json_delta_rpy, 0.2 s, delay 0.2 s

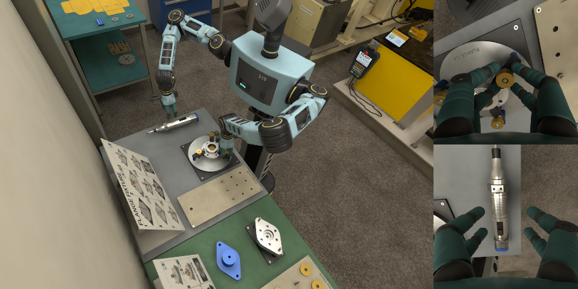R 317 -349 101, 0 0 -100, -36 -93 0, 59, tips 19 -38 131, 19 38 131, -19 37 131, -19 -38 131. L 279 12 64, 0 0 -100, 62 78 0, 14, tips 18 15 131, 19 -15 131, -19 -15 131, -19 15 131. Base. Camera 845 428 1079, -45 -38 -81, -69 72 5

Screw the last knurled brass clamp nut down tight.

{"left": {"grip": 0.01}}
